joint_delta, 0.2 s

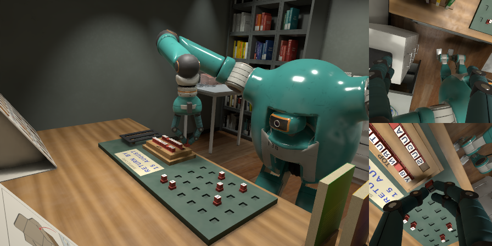R joints 145 87 -112 125 -69 76 102, 409 -239 96, -6 1 -100, -74 67 5, 4, tips 0 -11 145, 12 13 147, -12 8 145. L joints 150 97 -73 118 -46 115 -26, 329 277 322, 0 -1 -100, -1 -100 1, 126, tips 0 75 145, 12 -74 147, -12 -74 147. Torso joints 367. Base. Camera 1002 219 376, -75 -60 -29, -63 77 4

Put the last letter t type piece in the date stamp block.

R491538493519481507485496t500505498i500493497m500500500 L500500500500499500500500 B500500500
